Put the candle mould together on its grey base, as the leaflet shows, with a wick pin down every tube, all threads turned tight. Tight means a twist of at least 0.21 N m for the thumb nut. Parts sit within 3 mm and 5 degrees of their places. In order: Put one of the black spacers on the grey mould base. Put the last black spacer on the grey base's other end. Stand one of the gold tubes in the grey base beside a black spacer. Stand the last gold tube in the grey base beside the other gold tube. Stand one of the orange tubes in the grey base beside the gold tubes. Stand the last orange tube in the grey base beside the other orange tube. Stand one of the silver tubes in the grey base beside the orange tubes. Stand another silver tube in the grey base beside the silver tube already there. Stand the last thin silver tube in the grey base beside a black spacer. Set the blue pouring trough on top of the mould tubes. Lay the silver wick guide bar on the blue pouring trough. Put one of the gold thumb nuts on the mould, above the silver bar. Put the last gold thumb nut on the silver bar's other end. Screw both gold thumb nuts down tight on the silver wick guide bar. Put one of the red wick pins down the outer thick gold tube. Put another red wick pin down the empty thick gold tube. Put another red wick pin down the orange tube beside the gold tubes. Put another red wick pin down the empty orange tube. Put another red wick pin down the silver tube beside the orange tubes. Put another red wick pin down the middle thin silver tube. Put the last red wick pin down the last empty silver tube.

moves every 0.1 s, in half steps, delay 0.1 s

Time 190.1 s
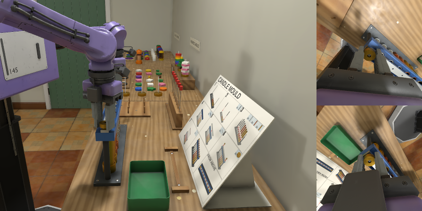C521 R460574413500600500413500548028e393487375 L454575504500600500550500413028e438525587

R506500503500630500500 L502500500500562500500
R506500501500632500500 L502500500500562500500
R506500501500632500500e503484519 L502500500500562500500e500512500
R506500501500632500500 L502500500500562500500
R506500501498632500500 L502500500500562500500
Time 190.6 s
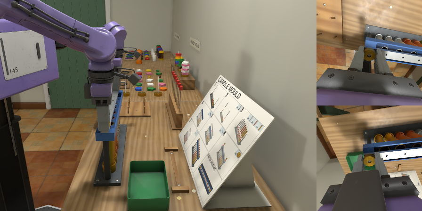C521 R460574413500600500497500600028e393484378 L454575504500600500502500400028e439526586

R506500499498632500500 L502500500500562500500
R506500499498632500500 L502500500500562500500
R506500499498632500500e502482525 L502500500500562500500
R507500497498632500500 L502498500500562500500
R507500497498632500500 L502498500500562500500e500512498
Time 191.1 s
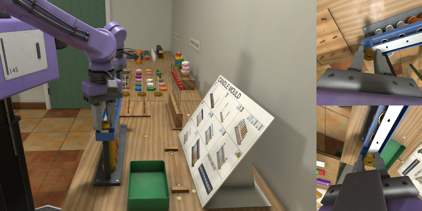C521 R460574414500600501585500553028e394481382 L454575504500600500454500411028e439528586

R505500497498630502500 L502498500500562500500
R505500497498630502500e502478535 L502498500500562500500
R505500497498602502500 L502498500500550500500
R503500496498560500500
hold
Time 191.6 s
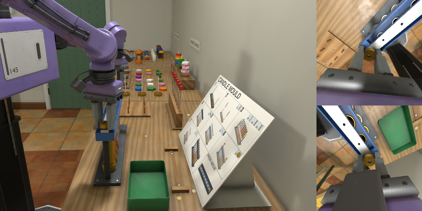C521 R461575414500600500594500465028e394477388 L454575504500600500421500439028e439530586

hold
R502500498500504500500
hold
hold
R502500498500504500514 L502498500500502500514
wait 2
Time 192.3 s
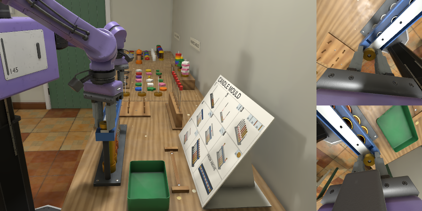C521 R461575413500600500592500460040e394476389 L454575504500600500419500441042e439530586

R500492500 L500494500
R500480500 L500482500
R502460490 L506458501500496500500
R504440476 L518434503500488500497
R507434448 L546428504500472500500
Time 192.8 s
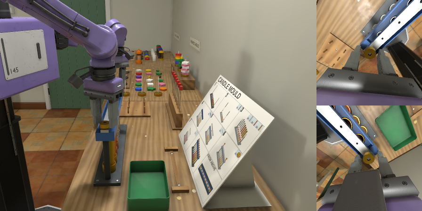C521 R461571413500600500591500459042e392475388 L455571504500600500419500441042e439529586

R511440419 L580438508500452500500e513476486
R515456393 L606460509500436500500e518486479
R518468381 L620476512500428500500
R518478379 L624490512500424500500
R518482381 L623496514500424498497
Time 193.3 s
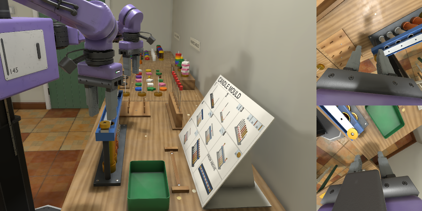C521 R464559394500600500591500459042e386475382 L473559506499600500447499415039e442523582

R518488379 L623504514500424498500
R518490379 L623508514500424498500e531500455
R517500385 L626512513500424498500e534504445
R515508393 L624516512500424498500
R513516419 L614526513502430498500
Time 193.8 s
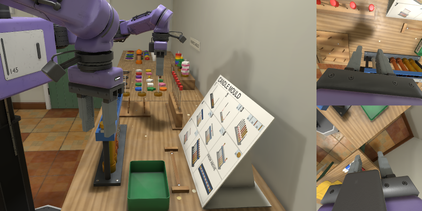C521 R468556366500600500591500459042e387481375 L502559509499600499505499400036e449522572

R507520448 L599536512502438498497
R502518476 L572542509500456498500
L538540505
L512530502
L502516502
